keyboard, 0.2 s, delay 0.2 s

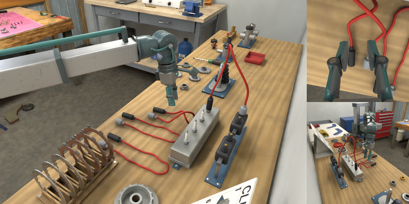R 78 488 708, 18 98 -1, -32 5 -95, 30. Base. Camera 1438, 0 58 82, 100 0 0

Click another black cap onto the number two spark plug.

> a9 f10 w11 i2 e1 j7
